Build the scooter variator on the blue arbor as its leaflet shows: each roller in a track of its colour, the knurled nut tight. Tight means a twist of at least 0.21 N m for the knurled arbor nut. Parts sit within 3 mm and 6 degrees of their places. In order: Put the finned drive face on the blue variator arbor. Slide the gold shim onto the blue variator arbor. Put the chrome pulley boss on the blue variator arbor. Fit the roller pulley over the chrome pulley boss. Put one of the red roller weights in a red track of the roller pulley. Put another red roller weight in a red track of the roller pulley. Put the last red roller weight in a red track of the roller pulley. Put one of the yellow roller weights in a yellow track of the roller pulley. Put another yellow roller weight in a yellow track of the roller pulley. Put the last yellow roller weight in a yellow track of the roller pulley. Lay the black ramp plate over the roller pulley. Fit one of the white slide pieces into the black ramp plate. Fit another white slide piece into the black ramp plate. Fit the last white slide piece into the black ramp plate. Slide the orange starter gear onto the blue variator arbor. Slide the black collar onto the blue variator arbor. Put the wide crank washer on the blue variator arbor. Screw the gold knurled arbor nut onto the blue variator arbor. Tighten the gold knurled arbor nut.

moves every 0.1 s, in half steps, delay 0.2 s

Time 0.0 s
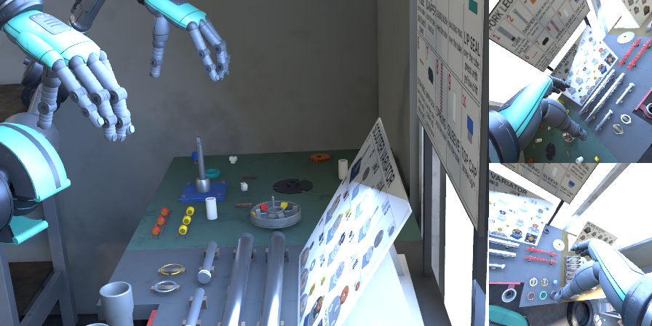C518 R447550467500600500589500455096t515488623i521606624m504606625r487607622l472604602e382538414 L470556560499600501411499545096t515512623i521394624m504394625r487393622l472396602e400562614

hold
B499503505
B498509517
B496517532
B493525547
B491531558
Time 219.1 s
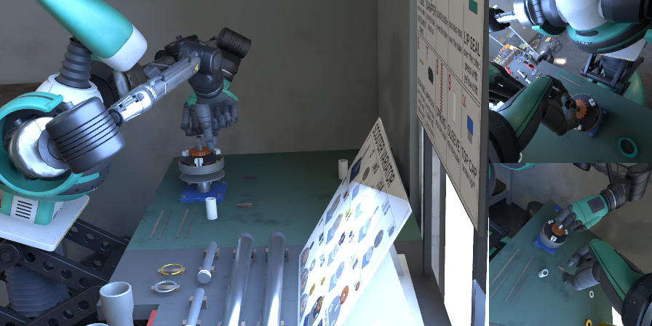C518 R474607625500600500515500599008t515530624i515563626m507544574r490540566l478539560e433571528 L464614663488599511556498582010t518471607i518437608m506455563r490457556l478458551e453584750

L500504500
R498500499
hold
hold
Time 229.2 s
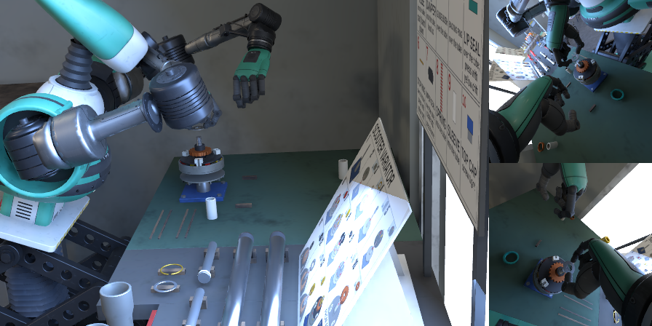C518 R464611663501600500600499492014t517527607i517566608m507545563r490543556l478542551e465571584 L493607690500600500541500591015t517475606i517432607m506457574r490460566l478461559e444584758

Rm500500503r500499502l501499502
Rr500499503l501499502
Rm500499502l500500502 L500500500
hold
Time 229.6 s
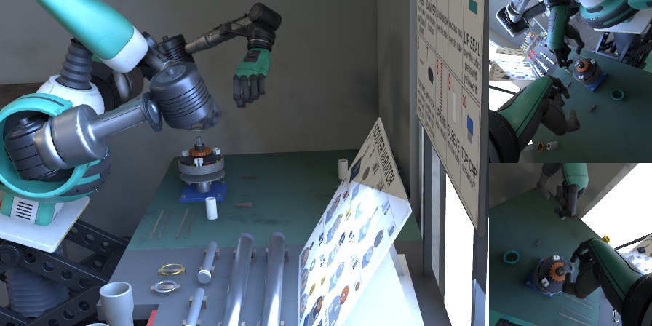C518 R464611663501600500600499492014t516526607i518566608m507545564r490542557l479541552e465571584 L493607690500600500541500591015t517475606i517432607m506457574r490460566l478461559e444584758

R498500499
R498502499
R500510500e500498497
R501518498e497492493
R501520498e496490495
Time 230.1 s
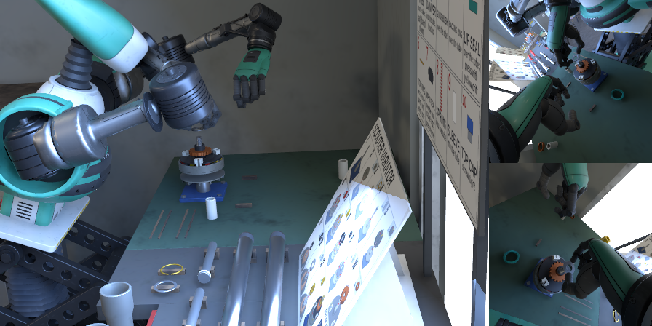C518 R464611663501600500600499493013t516526607i518566608m507544566r490542559l478541553e465571584 L493607690500600500541500591015t517475606i517432607m506457574r490460566l478461559e444584758

R500518497e496490495
R498514499e496488495
R500510500e495486497
hold
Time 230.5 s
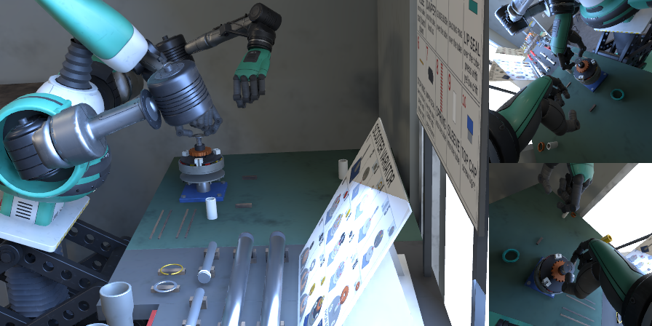C518 R464616662501600500600499493013t516526607i518566608m507544566r490542559l478541553e464569583 L493607690500600500541500591015t517475606i517432607m506457574r490460566l478461559e444584758

hold
hold
hold
hold
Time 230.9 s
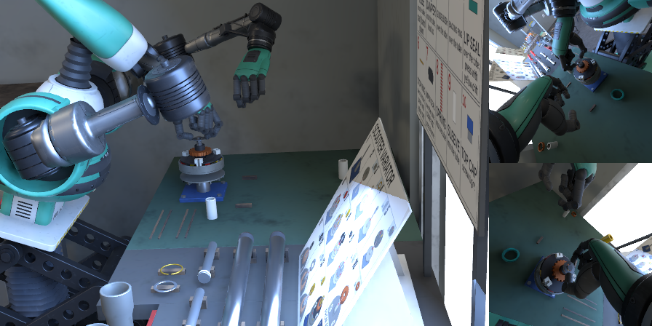C518 R464617662501600500600499493013t516526607i518566608m507544566r490542559l478541553e464568583 L493607690500600500541500591015t517475606i517432607m506457574r490460566l478461559e444584758

R497508500e498492499
R497514500e497490500
R500512500e497490498
R500508500e495486497
Re494488501
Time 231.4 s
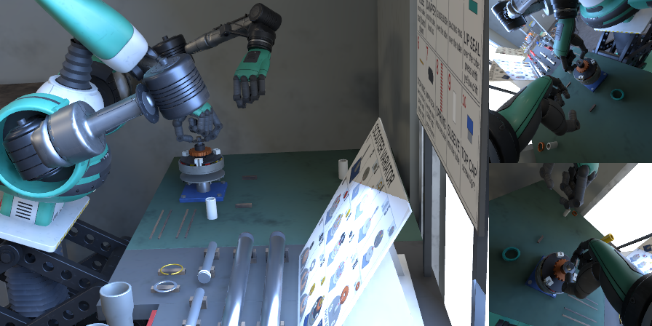C518 R464619662501600499600499493013t516526607i518566608m507544566r490542559l478541553e463567583 L493607690500600500541500591015t517475606i517432607m506457574r490460566l478461559e444584758

hold
hold
hold
Rt500501499i500497499m500500501
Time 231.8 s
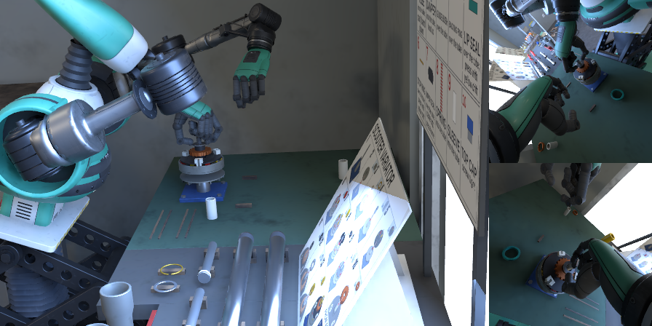C518 R464620662501600500600499493013t516526607i518566608m507544566r490542559l478541553e462565583 L493607690500600500541500591015t517475606i517432607m506457574r490460566l478461559e444584758

Ri500499500
Rt500499500i500501500m500500499
Rt500498500m500500499
Rt500497500i500502499
